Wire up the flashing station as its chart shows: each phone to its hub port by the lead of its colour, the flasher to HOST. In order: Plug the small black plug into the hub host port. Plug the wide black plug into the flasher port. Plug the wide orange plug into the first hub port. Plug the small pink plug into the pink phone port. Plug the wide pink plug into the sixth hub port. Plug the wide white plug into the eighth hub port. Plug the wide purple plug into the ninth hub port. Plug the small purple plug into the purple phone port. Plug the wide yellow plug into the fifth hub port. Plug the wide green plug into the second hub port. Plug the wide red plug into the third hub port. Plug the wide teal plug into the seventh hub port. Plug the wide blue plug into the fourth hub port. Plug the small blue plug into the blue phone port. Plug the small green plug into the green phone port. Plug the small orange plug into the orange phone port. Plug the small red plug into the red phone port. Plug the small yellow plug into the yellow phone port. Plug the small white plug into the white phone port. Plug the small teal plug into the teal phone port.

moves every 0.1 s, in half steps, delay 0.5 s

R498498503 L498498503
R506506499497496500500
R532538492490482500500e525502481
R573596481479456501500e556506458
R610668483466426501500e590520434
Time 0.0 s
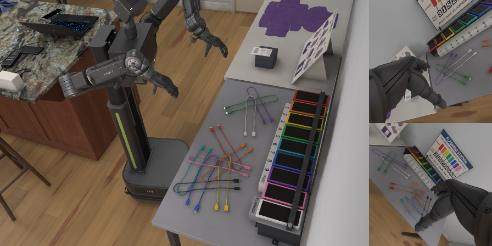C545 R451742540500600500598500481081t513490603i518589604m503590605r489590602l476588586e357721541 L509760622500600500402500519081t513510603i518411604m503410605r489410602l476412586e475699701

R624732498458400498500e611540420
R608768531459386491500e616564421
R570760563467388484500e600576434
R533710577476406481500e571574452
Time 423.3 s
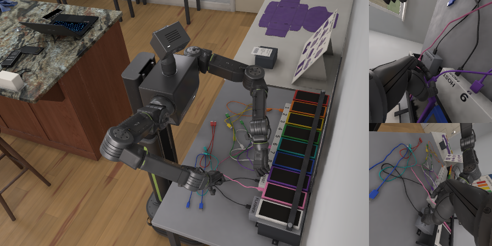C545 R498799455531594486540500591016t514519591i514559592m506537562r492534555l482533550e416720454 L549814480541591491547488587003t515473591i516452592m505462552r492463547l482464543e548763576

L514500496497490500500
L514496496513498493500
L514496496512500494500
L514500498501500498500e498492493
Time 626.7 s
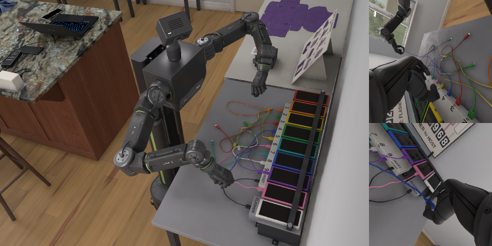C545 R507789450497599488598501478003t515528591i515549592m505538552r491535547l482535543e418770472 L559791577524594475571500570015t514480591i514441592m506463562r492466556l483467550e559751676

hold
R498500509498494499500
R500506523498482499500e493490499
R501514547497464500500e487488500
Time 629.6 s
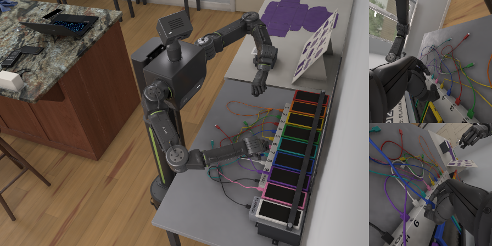C545 R550814502523597494525500597002t513529591i515549592m505538552r491536547l482535543e464776478 L559791577524594475571500570015t514480591i514441592m506463562r492466556l483467550e559751676

hold
hold
hold
hold
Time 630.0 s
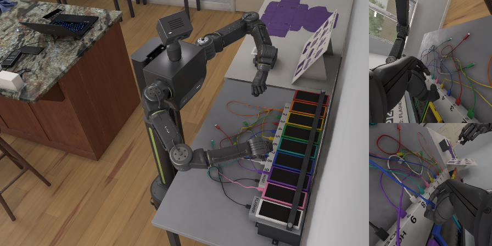C545 R552815501524597494525500597002t513529591i515549592m505538552r491536547l482535543e465776478 L559790577524594475571500570015t514480591i514441592m506463562r492466556l483467550e559751676

hold
R497498500
R496498499t504524483i506476478
hold
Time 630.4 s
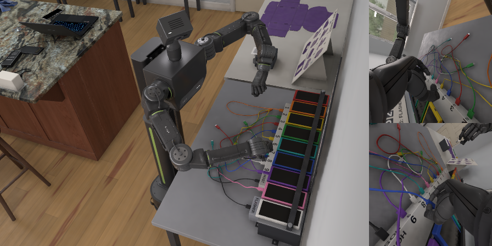C545 R552815501524597494526500597002t513529591i515549592m505538552r491536547l482535543e465776478 L559791577524594475571500570015t514480591i514441592m506463562r492466556l483467550e559751676

hold
R497498500
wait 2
R504498498
R509498495499502502500
R513500493
R515500491499504502500
R515500491499504502500
R515498491499504502500
R511498493
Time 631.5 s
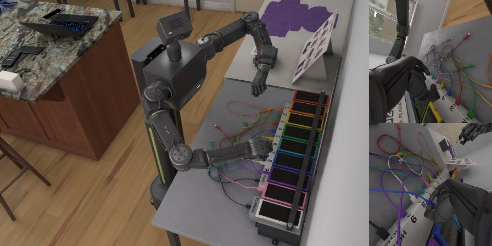C545 R552815501524597494526500597002t513529591i515549592m505538552r491536547l482535543e465776478 L559790577524594475571500570015t514480591i514441592m506463562r492466556l483467550e559751676

R507498495
R504500495
hold
R500502497499504502500
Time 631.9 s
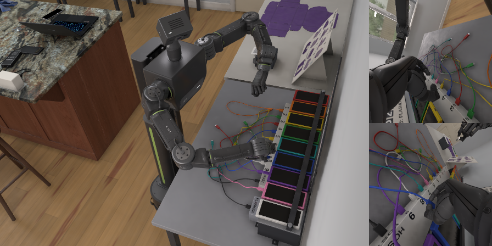C545 R555815499523597493527501596002t513529591i515549592m505538552r491536547l482535543e468775480 L559791577524594475571500570015t514480591i514441592m506463562r492466556l483467550e559751676

R499502494500506503500
R499502494501508508500e512486501
R501500496499510514500
R504496498493514522500e531460506
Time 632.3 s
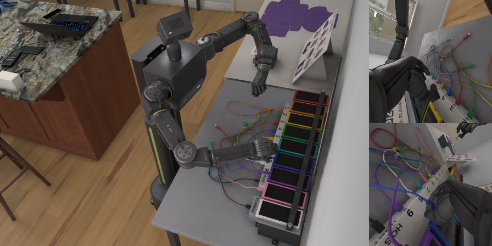C545 R557815498522597492528501596002t513529591i515549592m505538552r491536547l482535543e470775480 L559790578524594475571500570015t514480591i514441592m506463562r492466556l483467550e559751676

R506492502485516526500e541448509
R507490501486510522500e537454511
R507490498491500511500e528466509
R507496495510496500500e516482505
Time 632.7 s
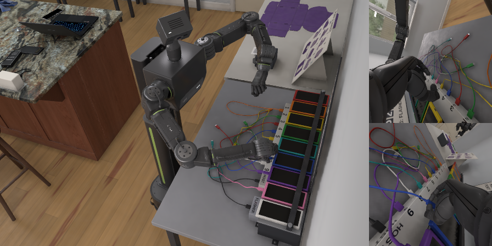C545 R557815498519598492531502595002t513529590i515549592m505538552r491536547l482535543e471773480 L559790578524594475571500570015t514480591i514441592m506463562r492466556l483467550e559751676

R508502493525496491500e506500502
R509504495530504488500t505524483e496512499
R509502495523512490500
R509498495504510498500
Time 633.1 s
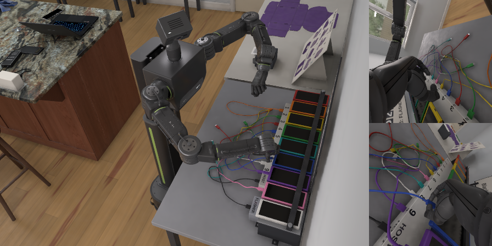C545 R557815498506599484536513592002t513529591i516549592m505538552r491536547l482535543e476767481 L559790578524594475571500570015t514480591i514441592m506463562r492466556l483467550e559751676

R509492495486502504500
R509494495486500504500
R508498493497502500500
hold
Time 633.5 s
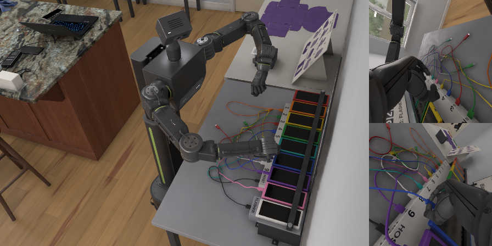C545 R558815498509599496535501594002t515529591i516549592m505538552r491536547l482535543e475767481 L559790578524594475571500570015t514480591i514441592m506463562r492466556l483467550e559751676

R503502492504502498500t500523484
hold
hold
hold
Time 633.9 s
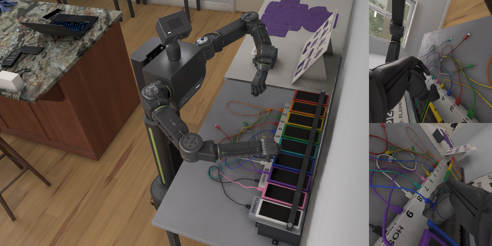C545 R559814498508599492537504593002t518529591i516549592m505538552r491536547l482535543e476766482 L559790578524594475571500570015t514480591i514441592m506463562r492466556l483467550e559751676

R502500494495494503500
R502498494491490505500
R504496495484490508500
R505494494481494508500e520470510
